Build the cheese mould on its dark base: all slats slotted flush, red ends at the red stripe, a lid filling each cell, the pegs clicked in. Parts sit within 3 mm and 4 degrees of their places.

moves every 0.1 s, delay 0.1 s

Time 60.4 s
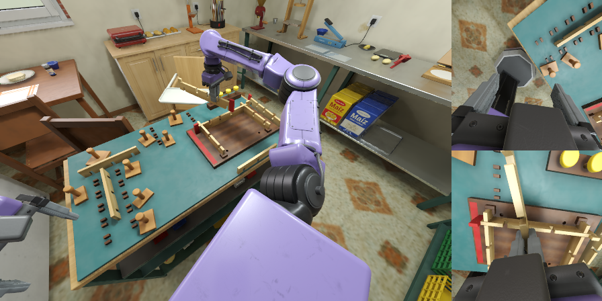C551 R487604404500600500562500579009e551558350 L422583256500600500514500599094e418518172 E448552

R507500481500537500500
R506500482500537500500
R506501482499537500500
R506502482499537500500
R506502482500537500500
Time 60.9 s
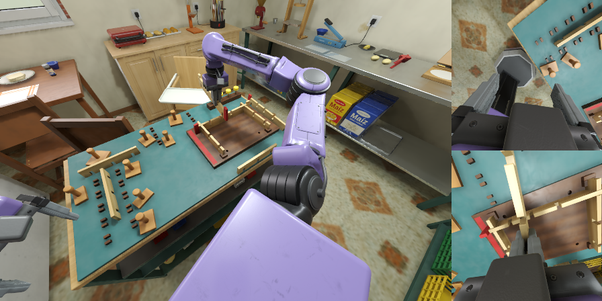C551 R490604396500600500594500535009e559559349 L422583256500600500514500599094e418518172 E448552

R506504482500537500500
R506504482500537500500
R506505482500537500500
R506506482500537500500
R506507482500537500500
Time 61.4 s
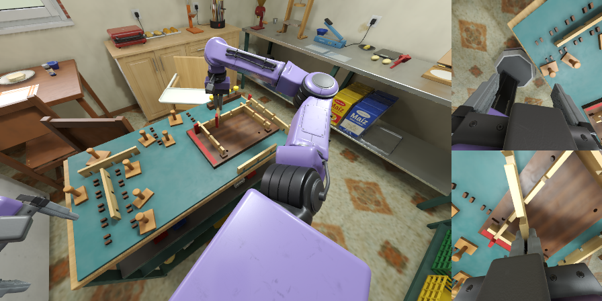C551 R492606390500600500600500491009e563561347 L422583256500600500514500599094e418518172 E448552

R506508481500537500500
R506509481500537500500
R506512481500537500500
R506514482500537500500
R506519483500536500500
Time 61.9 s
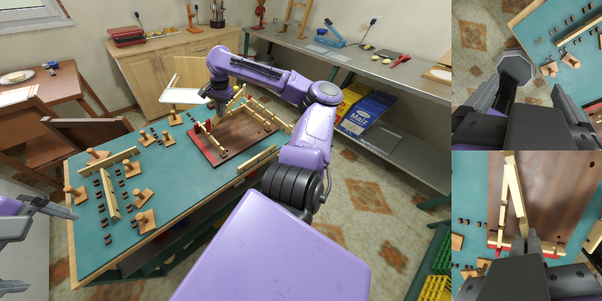C551 R495610383500600500583500445009e569566346 L422583256500600500514500599094e418518172 E448552

R505522484500532500500
R504519489500523500500
hold
hold
hold
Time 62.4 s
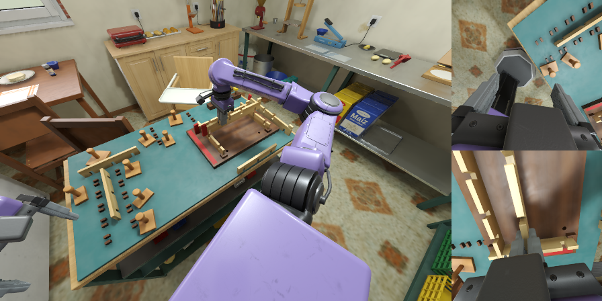C551 R496616378500600500560500420009e572574344 L422583256500600500514500599094e418518172 E448552

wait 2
R500501500
R500503500500501500500
R501505500
R501506500
R500505500
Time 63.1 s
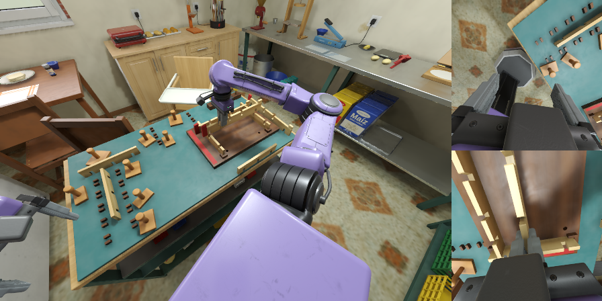C551 R497617378500600500559500419009e573574344 L422583256500600500514500599094e418518172 E448552

R499504500
R499503499
R499502499
R499503499
R500505500
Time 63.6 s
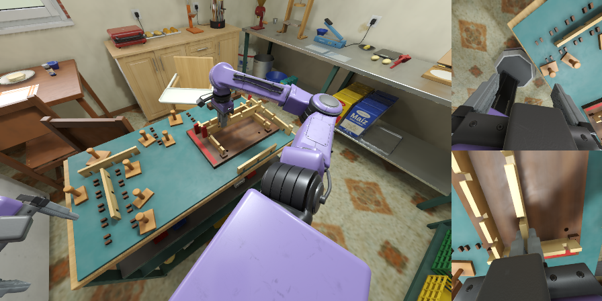C551 R496619378500600500559500419009e573575344 L422583256500600500514500599094e418518172 E448552

R500507500
R500508500
R500508500
R501507500
R500507500
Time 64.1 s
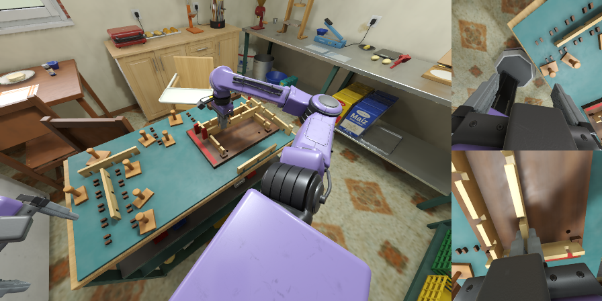C551 R496622378500600500559500419009e573576344 L422583256500600500514500599094e418518172 E448552

R499507501
R499506501
R501504499
R502502497
R501501499
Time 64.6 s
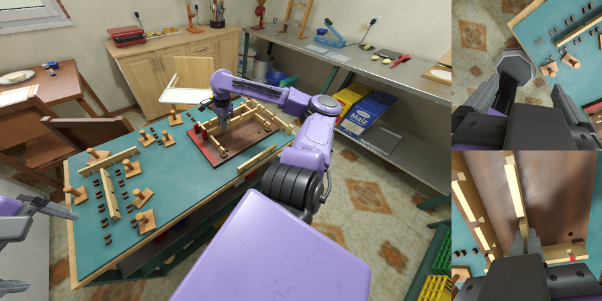C551 R497624378500600500559500419009e573576344 L422584256500600500514500599094e418518172 E448552

R499501502
R499501502
R500501500
hold
hold
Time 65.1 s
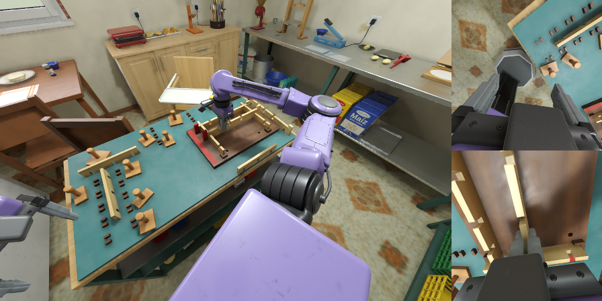C551 R497625378500600500559500419009e573576344 L422583256500600500514500599094e418518172 E448552

hold
hold
R500506499
R500512500
R500515500
R500513500500500500512
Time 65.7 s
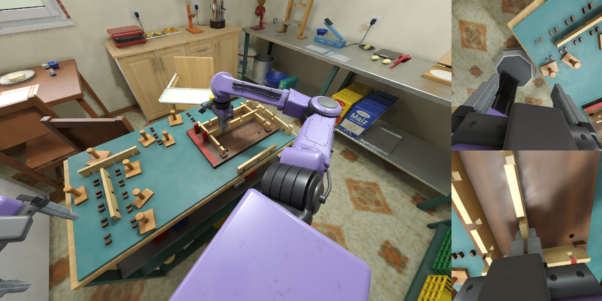C551 R497627378500600500559500419009e573577344 L422583256500600500514500599094e418518172 E448552

R500508500
hold
hold
R500501500
hold
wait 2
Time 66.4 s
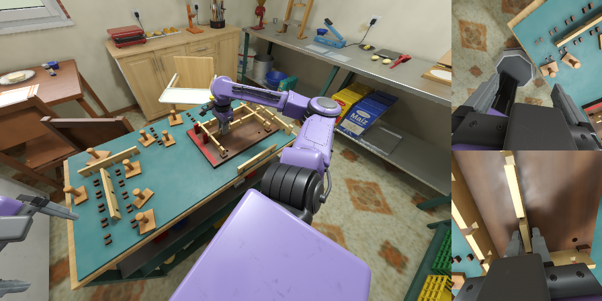C551 R497630378500600500559500419021e573577344 L422583256500600500514500599094e418518172 E448552

R501482500
R504466501500498500505
R516456505500490500500
R532458510500480500500e511517492
R549469516500470500500e517526486
